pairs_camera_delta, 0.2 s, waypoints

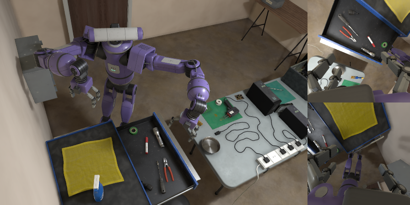R -396 -16 1372, -11 64 76, -95 -29 10, 128. L 155 174 1427, -32 62 72, -88 -47 2, 128. Camera 1555, 11 -64 -76

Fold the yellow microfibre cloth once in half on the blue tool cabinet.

R: position x=-1 y=+0 z=+0 rotation rx=-0.1 ry=+0.2 rz=-0.1 | L: position x=-24 y=+21 z=+8 rotation rx=+0.1 ry=+0.1 rz=+0.6
